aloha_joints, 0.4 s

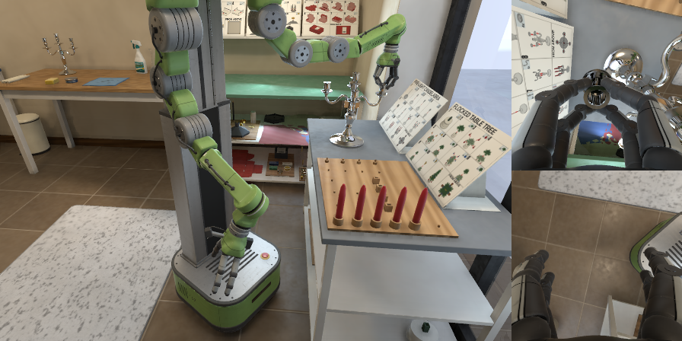R joints 8 -25 50 49 127 100 7, 340 -328 665, -20 -34 -92, -75 66 -8, 126, tips 18 -74 147, 18 74 147, -18 74 147, -18 -74 147. L joints 62 47 31 32 57 -145 38, 358 722 1016, -1 0 -100, -73 -68 1, 11, tips 20 13 146, 18 -14 145, -18 -3 144, -18 3 144. Torso joints 719. Base. Camera 850 -750 1379, -57 66 -49, 76 65 -1
[1.080, 0.829, 0.545, 0.562, 0.995, -2.528, 0.668, 0.09, 0.020, 0.013, 0.146, 0.018, -0.014, 0.145, -0.018, -0.003, 0.144, -0.018, 0.003, 0.144, 0.147, -0.444, 0.873, 0.859, 2.222, 1.754, 0.121, 1.00, 0.018, -0.074, 0.147, 0.018, 0.074, 0.147, -0.018, 0.074, 0.147, -0.018, -0.074, 0.147, 0.719, 0.000, 0.000, 0.000]

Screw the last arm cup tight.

[1.079, 0.867, 0.419, 0.683, 1.064, -2.619, -0.162, 0.00, 0.018, 0.001, 0.140, 0.018, 0.004, 0.138, -0.018, 0.010, 0.137, -0.018, -0.008, 0.139, 0.147, -0.445, 0.873, 0.859, 2.222, 1.754, 0.121, 1.00, 0.018, -0.074, 0.147, 0.018, 0.074, 0.147, -0.018, 0.074, 0.147, -0.018, -0.074, 0.147, 0.719, 0.000, 0.000, 0.000]
